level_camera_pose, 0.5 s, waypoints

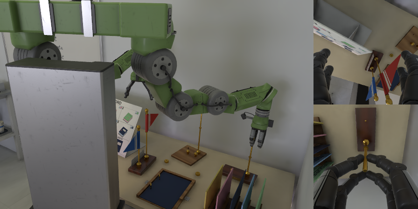R 482 604 1056, -1 100 -1, 55 1 84, 2, tips 18 -9 147, 18 9 147, -18 6 146, -18 -5 146. L -90 482 1363, 0 100 0, 98 0 -17, 126, tips 18 74 147, 18 -74 147, -18 -74 147, -18 74 147. Base. Camera 815, 1 36 93, 100 -2 0
R621651514499600499555501584002t500500500i500500500m500500500r500500500 L477621591500600500598500483126t500500500i500500500m500500500r500500500 B500500500

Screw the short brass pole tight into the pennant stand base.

R621651516500600499512501599008t500497500i500503500m500503500r500497500
